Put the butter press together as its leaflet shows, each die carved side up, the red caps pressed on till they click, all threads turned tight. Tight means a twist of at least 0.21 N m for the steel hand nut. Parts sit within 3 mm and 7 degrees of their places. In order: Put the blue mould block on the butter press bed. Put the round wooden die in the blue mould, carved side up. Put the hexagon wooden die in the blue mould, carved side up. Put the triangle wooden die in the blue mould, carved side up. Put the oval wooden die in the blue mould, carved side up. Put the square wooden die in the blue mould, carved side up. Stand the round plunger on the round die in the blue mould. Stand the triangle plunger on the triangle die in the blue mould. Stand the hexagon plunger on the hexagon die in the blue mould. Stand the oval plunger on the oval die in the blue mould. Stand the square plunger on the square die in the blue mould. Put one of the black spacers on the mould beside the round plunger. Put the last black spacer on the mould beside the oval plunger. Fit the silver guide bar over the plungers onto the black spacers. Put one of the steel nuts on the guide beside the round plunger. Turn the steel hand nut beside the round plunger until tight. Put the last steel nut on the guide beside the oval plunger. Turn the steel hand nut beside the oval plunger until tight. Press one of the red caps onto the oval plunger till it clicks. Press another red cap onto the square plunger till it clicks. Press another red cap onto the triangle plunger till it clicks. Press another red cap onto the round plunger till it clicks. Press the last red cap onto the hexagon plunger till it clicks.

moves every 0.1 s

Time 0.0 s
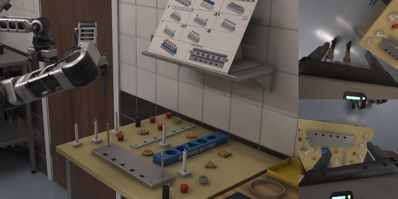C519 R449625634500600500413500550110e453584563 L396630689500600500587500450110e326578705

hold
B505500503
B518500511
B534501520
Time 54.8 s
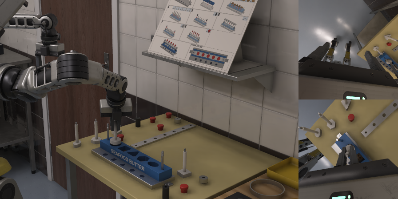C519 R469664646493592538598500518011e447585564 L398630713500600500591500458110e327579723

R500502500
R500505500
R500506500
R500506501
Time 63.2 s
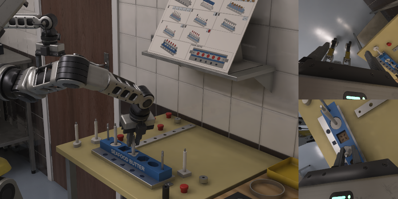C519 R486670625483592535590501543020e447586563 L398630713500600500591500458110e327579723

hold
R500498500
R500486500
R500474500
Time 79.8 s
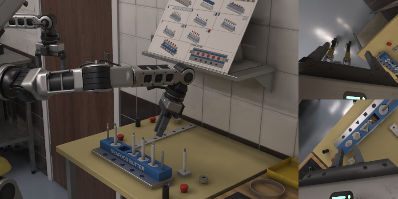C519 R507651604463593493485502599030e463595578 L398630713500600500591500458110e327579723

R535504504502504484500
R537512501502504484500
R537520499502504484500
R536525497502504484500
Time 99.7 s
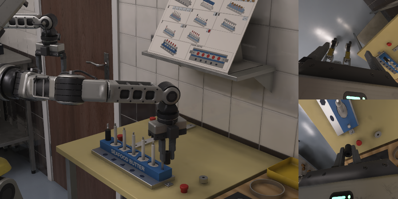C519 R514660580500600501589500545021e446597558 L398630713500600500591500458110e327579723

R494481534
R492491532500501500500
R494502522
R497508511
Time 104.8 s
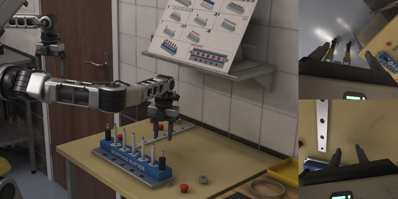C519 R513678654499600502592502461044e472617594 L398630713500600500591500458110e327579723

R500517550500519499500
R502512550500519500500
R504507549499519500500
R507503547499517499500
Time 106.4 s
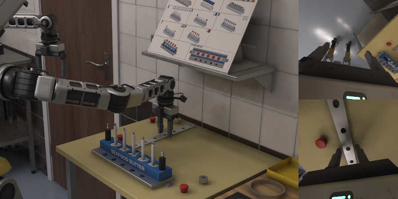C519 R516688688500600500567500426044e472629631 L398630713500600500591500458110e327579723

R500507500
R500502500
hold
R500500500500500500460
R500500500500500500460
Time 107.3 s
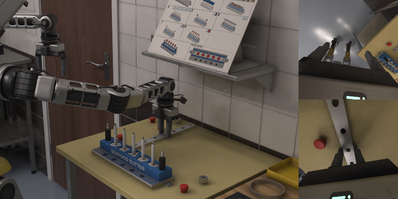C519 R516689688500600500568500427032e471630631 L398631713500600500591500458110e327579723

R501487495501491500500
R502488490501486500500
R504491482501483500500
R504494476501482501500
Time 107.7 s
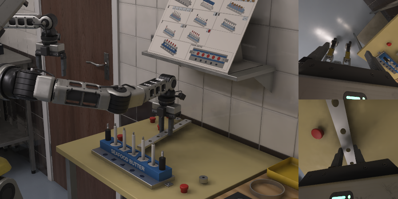C519 R518684682500600501583501444032e473628626 L398630713500600500591500458110e327579723

R503494473501481501500
R501494471500481501500
R499492471500481501500
R496490471501481500500
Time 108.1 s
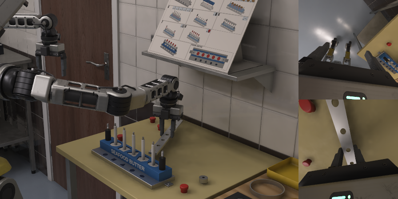C519 R518682670498600502595502470032e474626614 L398630713500600500591500458110e327579723

R494488472501481500500
R492485473500482500500
R490483475500482500500
R488481475500481500500
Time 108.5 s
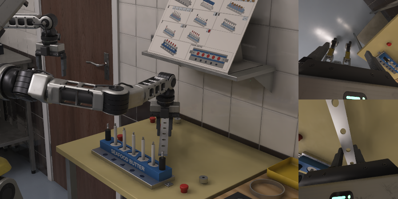C519 R514675658498600502600502498032e473620600 L398631713500600500591500458110e327579723

R485479475500481500500
R483477475500481500500
R481476475500481500500
R478474474500482500500
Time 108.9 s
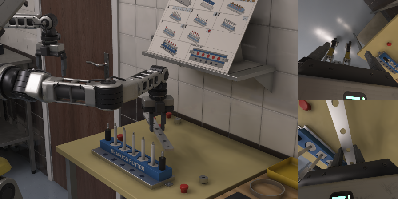C519 R506665647498600502596501528032e469611586 L398630713500600500591500458110e327579723

R476473472500482500500e484481469
R474473470499481500500
R472475468499482500500
R470477465499483499500
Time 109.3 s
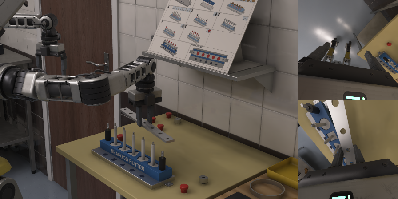C519 R495654633499600501585500553032e461603572 L398631713500600500591500458110e327579723

R472484467499485499500
R479495474499490500500
R488505483500495501500
R495512492500498500500
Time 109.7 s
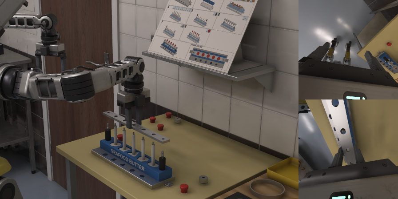C519 R487654623500600500577500564032e450597562 L398630713500600500591500458110e327579723

R498511497500499500500
R499506499
R500501500
hold
hold
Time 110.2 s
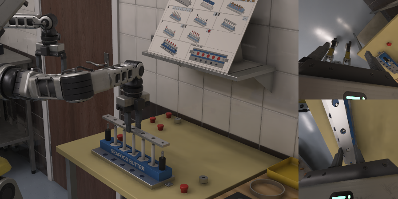C519 R486656623500600500576500565032e450597561 L398630713500600500591500458110e327579723

R500501500
R500503500
R500505500
R500507500
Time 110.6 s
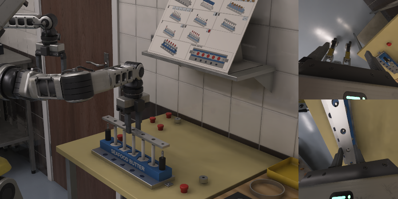C519 R486657623500600500576500565032e450597561 L398630713500600500591500458110e327579723

R500507500
R499507500
R499507500
R500507500
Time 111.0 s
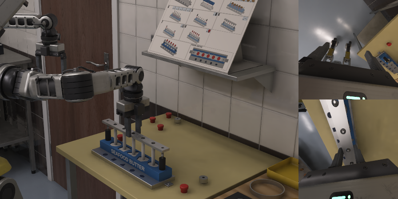C519 R486661623500600500576500565032e450597562 L398630713500600500591500458110e327579723

R500506500
R500506500
hold
hold
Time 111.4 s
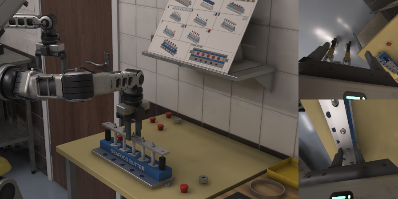C519 R486664623500600500576500565032e450597562 L398630713500600500591500458110e327579723

hold
R500503500
R500507500
R500510500
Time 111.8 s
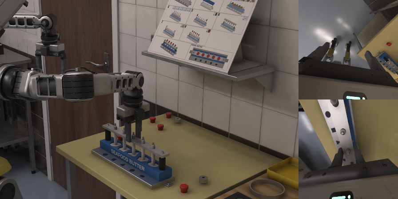C519 R486665623500600500576500565032e450597562 L398630713500600500591500458110e327579723

R500510500
R500506500
hold
hold
R500501500500500500510
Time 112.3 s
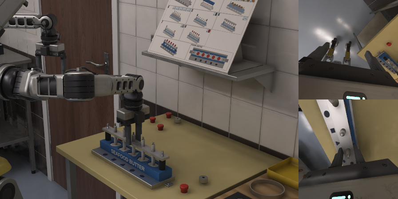C519 R486668623500600500576500565032e451597562 L398630713500600500591500458110e327579723

R500501500500500500508
hold
hold
R500493500e499504498
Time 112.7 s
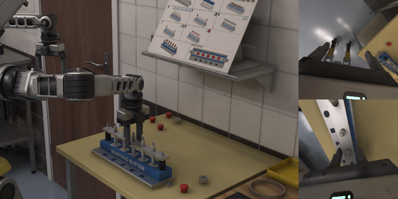C519 R486668623500600500576500565040e451597562 L398630713500600500591500458110e327579723

R500481500
R500474500500501500500
R500474501501502500500
R500479507502506502500
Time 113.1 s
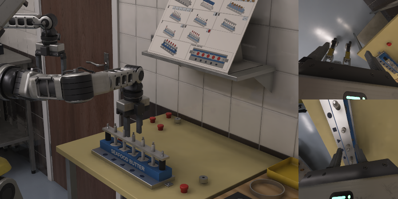C519 R486660623500600500577500564040e450597561 L398630713500600500591500458110e327579723

R502485517504511504500
R505489530506514504500
R507492541507516503500
R509496547508516503500
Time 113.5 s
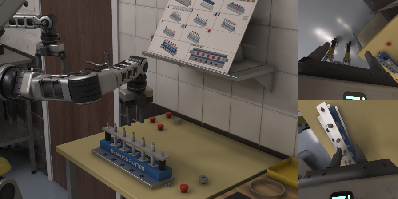C519 R488653635495599509588500547040e456600567 L398630713500600500591500458110e327579723

R511501547509516503500
R512506545508516503500
R512510542508516502500
R512513539508516502500
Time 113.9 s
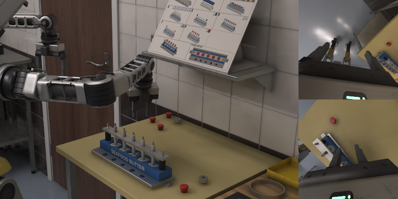C519 R493655655495597522597500524040e465606578 L398630713500600500591500458110e327579723

R513515536509516501500
R514516535509517500500
R515517534508517500500
R516518534508516500500
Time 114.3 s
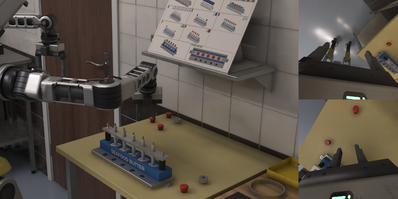C519 R499662671500594535600500499040e469611586 L398630713500600500591500458110e327579723

R517518535508516499500
R518517535507517498500
R519517536507517498500
R520516537507517498500
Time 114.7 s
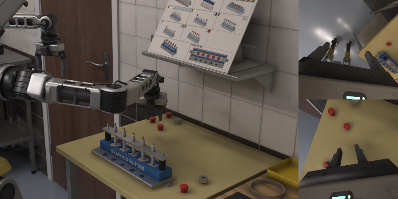C519 R507670686511590543597501474040e473618596 L398630713500600500591500458110e327579723

R521515538507517497500e505516530
R522513540506517496500e504514535
R523511541506517496500
R523509541505517496500
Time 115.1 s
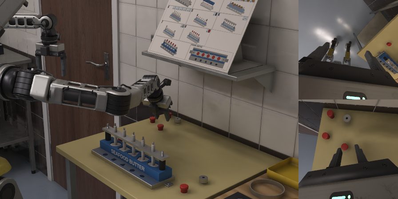C519 R514675701524585546589501453040e474625611 L398630713500600500591500458110e327579723

R523507540505517496500
R522504538505517495500
R520503532504517495500
R515501523504515495500
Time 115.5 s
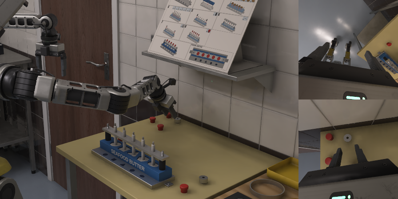C519 R524678718539580544574501433040e472630631 L398630713500600500591500458110e327579723

R510500512503512495500
R506499504502507496500
R503499501501503498500
hold
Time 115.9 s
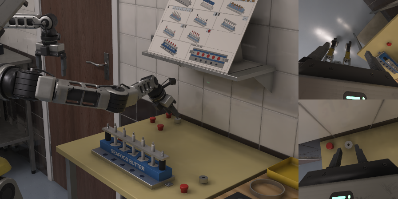C519 R527679723550576541563500422040e470631635 L398630713500600500591500458110e327579723

R500500500
hold
R502504501
R506509504
R508513507
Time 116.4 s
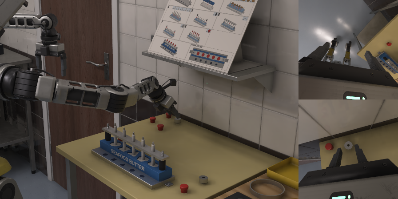C519 R529680724550576541563500422040e469632637 L398630713500600500591500458110e327579723

R509513507
R508511506
R507510506
R505508504
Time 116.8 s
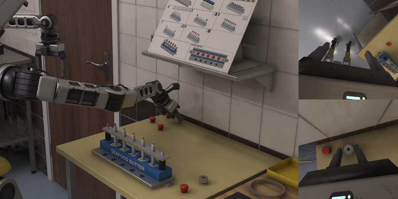C519 R532686727550576541563500422040e466633644 L398630713500600500591500458110e327579723

hold
R501500500
hold
R500500500500501500460
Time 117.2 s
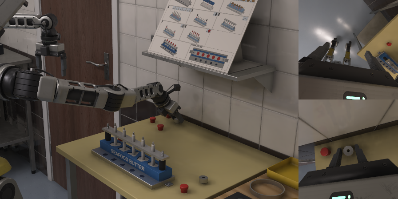C519 R533687727550576541563500422040e466634646 L398630713500600500591500458110e327579723

hold
hold
hold
R500497500499499500500
R499492499499497500500
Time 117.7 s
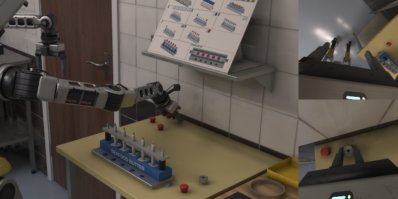C519 R533686727550577540563500422029e466633646 L398630713500600500591500458110e327579723

R494487494500494500500
R486485486500489501500
R477483478499485501500
R469480472498483501500
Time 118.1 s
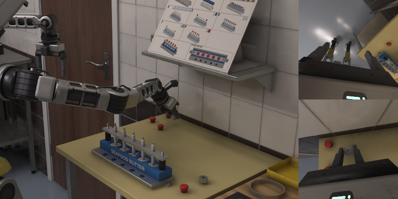C519 R527680722544577547573499432029e471631632 L398630713500600500591500458110e327579723

R465478468498482502500
R463477467498482502500
R462478468498482501500
R462479468498481501500
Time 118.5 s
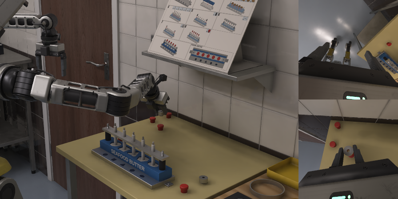C519 R514671710531579553587499451029e474625609 L398630713500600500591500458110e327579723

R462480467499481502500
R462481467499481502500
R462482467499481501500
R462484467500481500500
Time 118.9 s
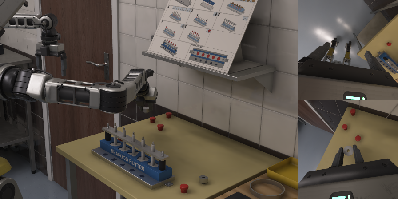C519 R495662694513580559598499480029e471615591 L398630713500600500591500458110e327579723

R463485466500481501500
R464487464500481501500
R464489463501481501500e478480464
R465491462502481501500
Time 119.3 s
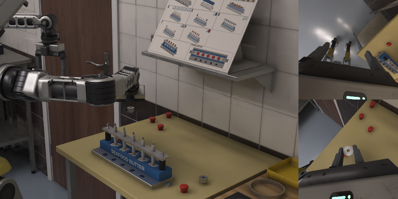C519 R480656678496580560600499508029e463605576 L398631713500600500591500458110e327579723

R466493461502481501500
R466496459502481501500
R469498461502483501500
R475501466502486501500
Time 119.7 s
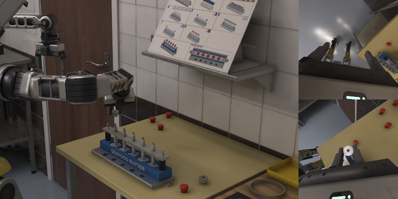C519 R465654661479577560594499534029e451599562 L398630713500600500591500458110e327579723

R483505476501490501500
R491508487500494501500
R497508495
hold
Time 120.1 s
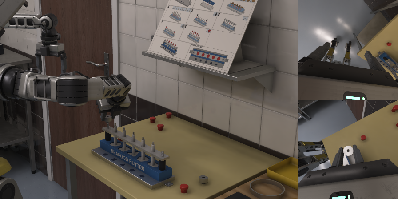C519 R461657654472577558590500543029e447599558 L398630713500600500591500458110e327579723

hold
hold
R499502500
R499505500
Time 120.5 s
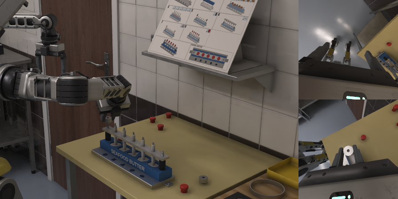C519 R461658654473577558590500543029e447599558 L398630713500600500591500458110e327579723

R499506500
R500505500
R500505500
R500506500
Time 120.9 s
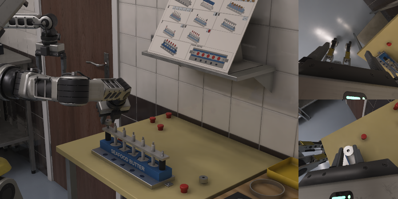C519 R460660654472577558590500543029e447599559 L398630713500600500591500458110e327579723

R500506500
R500505500
R500503500
hold
hold
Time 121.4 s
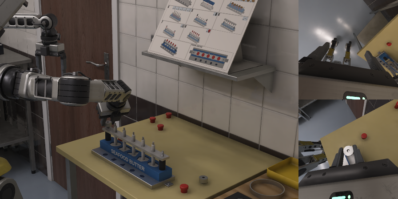C519 R460662654472577558590500543029e448599559 L398630713500600500591500458110e327579723

R500502500500500500510
R500502500500500500508
hold
hold
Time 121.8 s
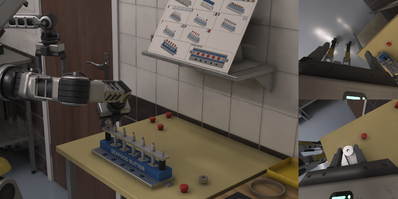C519 R460662654472577558590500543037e448599559 L398631713500600500591500458110e327579723

R500500500498500499500e501502500
R500500500494500497500
R500501500490500495500
R500502499486500494500
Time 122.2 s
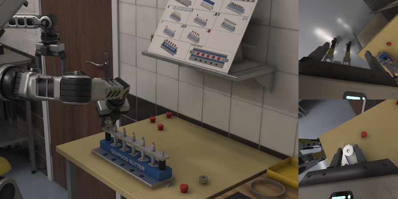C519 R460663654476582551590500543037e449598561 L398630713500600500591500458110e327579723

R501502499484500493500
R500502499484499492500
R500501499484500492500
R501501498484500493500
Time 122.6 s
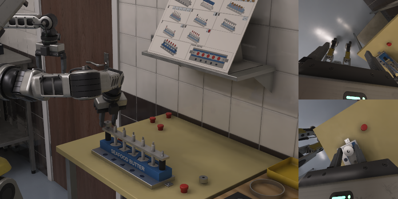C519 R460663654484593533590500543037e456597568 L398630713500600500591500458110e327579723

R501501498484500493500
R501500499484500492500
R501500499486500493500
R501500499488500494500
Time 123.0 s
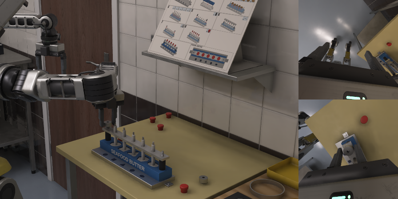C519 R461663653496600507590500543037e464603577 L398630713500600500591500458110e327579723

R500500499492490496500
R500500500497471498500
R500500500499458499500
R500500500500454500500
